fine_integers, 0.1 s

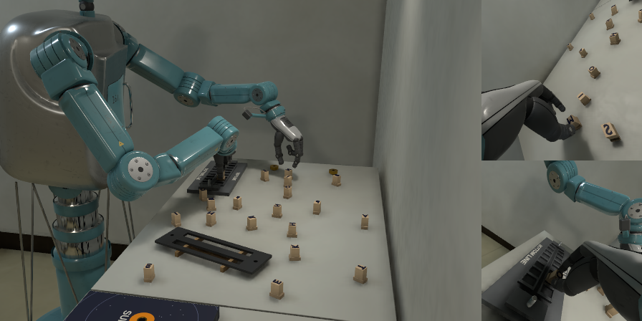R 426 23 47, -9 27 -96, 26 94 24, 3, tips 16 35 124, 16 61 126, 6 45 62. L 625 79 56, -1 0 -100, -79 61 1, 19, tips 15 -23 124, 15 -70 125, 6 -43 75. Base. Camera 460 -1396 564, 1 95 -32, 100 -2 0
42602,2340,4663,-3812,-29711,-3872,252,1554,3532,12420,1626,6087,12577,649,4480,6231,62456,7854,5625,13847,-28144,-62,1897,1472,-2276,12450,1539,-7002,12543,650,-4345,7461,0,0,0

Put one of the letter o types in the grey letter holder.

42696,2187,4400,-3805,-29716,-3863,0,1656,4807,11990,1803,4730,12144,649,4482,6220,62458,7847,5618,13847,-28144,-63,1892,1484,-2264,12452,1530,-7030,12547,643,-4343,7470,6,2,0
